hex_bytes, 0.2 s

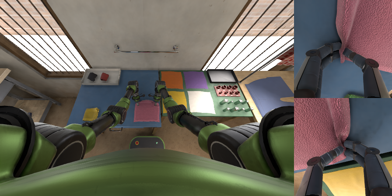R 90 930 418, -4 100 1, 21 0 98, 1, tips 0 -7 142, 12 11 145, -12 11 144. L -95 930 417, 4 100 1, 21 0 -98, 1, tips 0 7 142, 12 -11 145, -12 -11 145. Base. Head 0 63. Camera 1705, 0 89 45, 100 0 0

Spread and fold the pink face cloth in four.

800800800800800800FFF8008107FF8007E77F88007EC7F9800800800800800800FFF800800800800800800800800800800800800800800
